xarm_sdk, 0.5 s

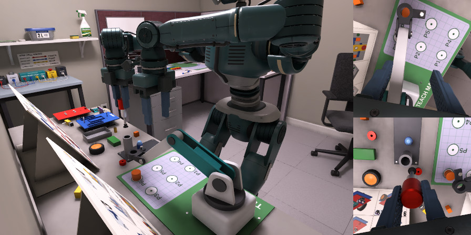R 483 -136 216, -1 1 -100, -27 96 1, 28. L 482 63 227, 1 0 -100, -99 -16 -1, 56. Base. Camera 803 519 452, -60 -70 -38, -75 66 -3
right.set_servo_cartesian([482.9, -136.3, 215.5, 179.5, -0.3, -164.2])
right.set_gripper_position(213)
left.set_servo_cartesian([482.3, 62.7, 227.3, -179.2, -0.2, -81.0])
left.set_gripper_position(436)
base.move(0.0, 0.0, 0.0)

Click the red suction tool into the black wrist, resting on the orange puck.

right.set_servo_cartesian([519.9, -56.6, 215.1, 179.4, -0.2, -164.3])
right.set_gripper_position(125)
left.set_servo_cartesian([422.8, 132.5, 258.7, -179.5, 0.4, -93.6])
